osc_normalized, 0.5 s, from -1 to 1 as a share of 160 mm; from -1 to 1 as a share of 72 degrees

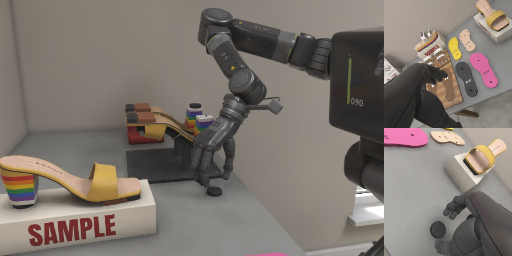R 430 -88 39, 0 0 -100, 96 29 0, 47, tips 15 16 125, 24 77 126, 6 78 125, -10 40 66, -21 39 60. L 325 265 315, 0 0 -100, -100 0 0, 96, tips 15 12 123, 21 -106 124, 4 -106 125, -13 -107 122, -28 -104 102. Base. Camera 708 534 343, -32 -91 -27, -94 33 1

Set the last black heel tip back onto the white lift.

[0.015, 0.001, -0.121, 0.000, 0.000, 0.000, 0.02, 0.000, 0.000, 0.000, 0.000, 0.000, 0.000, 0.000, 0.000, 0.000, 0.000, 0.000, 0.000, 0.000, 0.000, 0.000, 0.000, 0.000, 0.000, 0.000, 0.000, 0.000, -1.00, 0.000, 0.000, 0.000, 0.000, 0.000, 0.000, 0.000, 0.000, 0.000, 0.000, 0.000, 0.000, 0.000, 0.000, 0.000, 0.000, 0.000, 0.000]
